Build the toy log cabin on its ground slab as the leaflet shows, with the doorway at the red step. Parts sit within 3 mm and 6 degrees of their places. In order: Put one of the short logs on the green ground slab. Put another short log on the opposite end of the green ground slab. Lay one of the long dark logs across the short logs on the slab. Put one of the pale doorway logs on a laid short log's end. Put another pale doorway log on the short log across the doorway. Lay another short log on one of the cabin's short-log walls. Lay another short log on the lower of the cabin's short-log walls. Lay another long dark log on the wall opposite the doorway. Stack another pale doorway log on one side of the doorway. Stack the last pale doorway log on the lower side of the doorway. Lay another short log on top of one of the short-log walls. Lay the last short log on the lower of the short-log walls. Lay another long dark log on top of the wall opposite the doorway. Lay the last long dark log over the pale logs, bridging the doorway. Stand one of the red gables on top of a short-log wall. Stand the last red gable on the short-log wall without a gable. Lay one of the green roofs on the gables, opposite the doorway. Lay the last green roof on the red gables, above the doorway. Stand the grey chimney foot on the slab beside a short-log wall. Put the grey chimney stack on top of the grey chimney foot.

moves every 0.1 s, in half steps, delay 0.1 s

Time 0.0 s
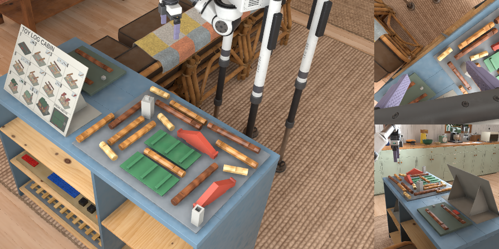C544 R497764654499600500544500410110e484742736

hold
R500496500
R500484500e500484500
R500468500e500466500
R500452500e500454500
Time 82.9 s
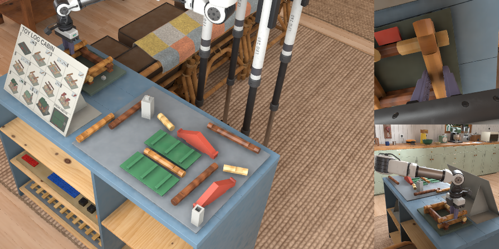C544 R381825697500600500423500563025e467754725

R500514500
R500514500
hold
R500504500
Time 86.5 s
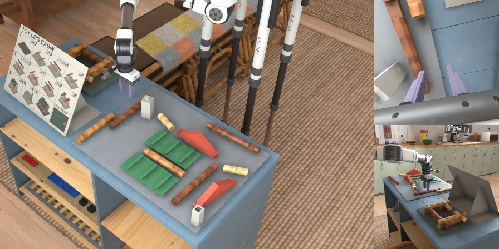C544 R454824621500600500422500562040e463742711

R491512399500498500500
R489514423
R490512452
R494506479
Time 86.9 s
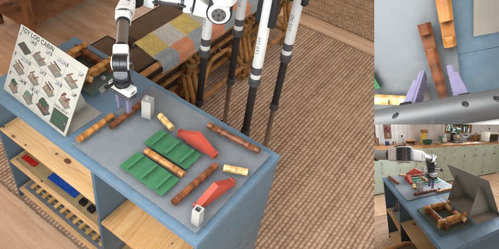C544 R453826602500600501421500561040e459746691

hold
hold
hold
R500524500
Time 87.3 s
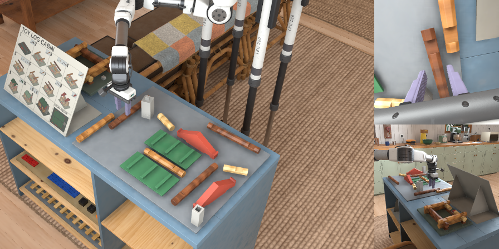C544 R452827601500600500421500561040e459747688

R500548500
R502554500
R500540500
R500520500
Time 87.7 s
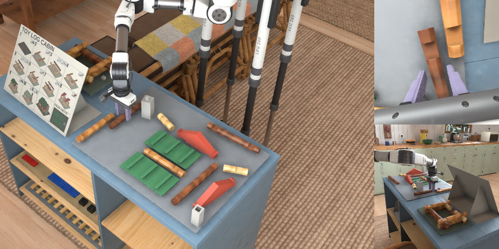C544 R452835601500600500421500561040e458751687

hold
hold
R500500500500500500460
hold
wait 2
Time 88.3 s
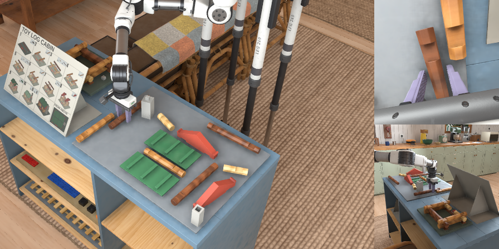C544 R452837601500600500421500561040e458752687

hold
hold
R500498500
R500488500
R500474500
